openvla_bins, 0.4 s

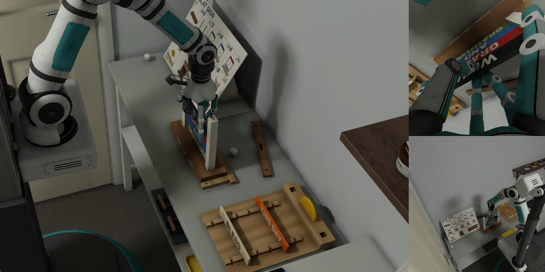R -16 -64 1806, -4 73 69, 93 -23 29, 9, tips 0 -12 147, 93 -30 144, 8 10 147, -7 10 146, -89 -29 145. Base. Camera 1360, 4 -73 -69

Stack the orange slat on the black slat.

128 115 114 128 128 128 24 128 127 128 138 125 121 128 129 128 127 128 129 116 124 121 128 128 128
